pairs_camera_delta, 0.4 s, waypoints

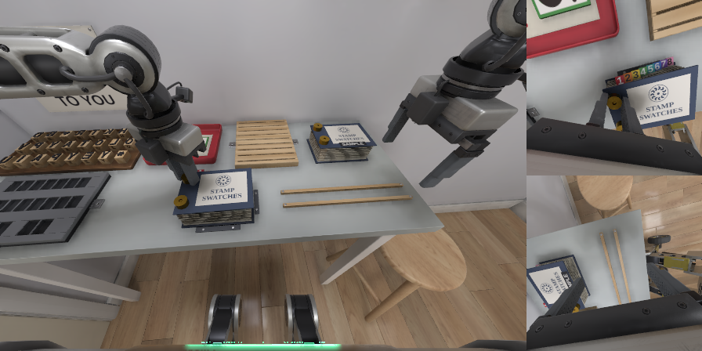R 270 -36 327, 0 66 75, 7 75 -66, 110. L -160 1 367, 0 66 75, 91 30 -27, 24. Base. Head 0 49. Camera 343, 0 -66 -75

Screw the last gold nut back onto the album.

R: position x=+0 y=+0 z=+0 rotation rx=+0.2 ry=+0.1 rz=+0.5 | L: position x=-1 y=+0 z=+0 rotation rx=+0.0 ry=+22.1 rz=+25.1 grip=+15 | base forward=+0 left=+0 turn_left=+0.0 | head pan=-0.2 tilt=-0.1
